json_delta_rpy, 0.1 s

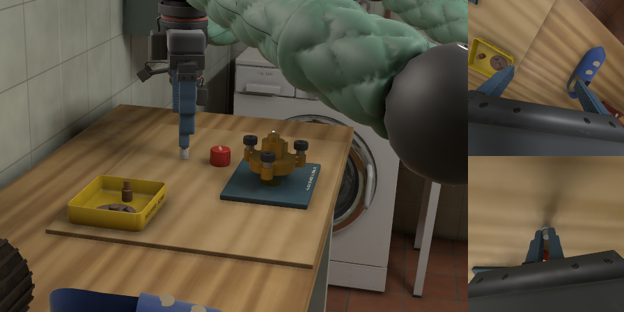R 720 -533 50, 0 0 -100, -11 -99 0, 11. L 764 -57 247, 0 0 -100, 0 100 0, 110. Camera 854 987 553, -15 -93 -33, -99 14 4

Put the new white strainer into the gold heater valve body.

{"right": {"position": {"x": -0.3, "y": 0.1, "z": 3.5}, "grip": 0.08}}
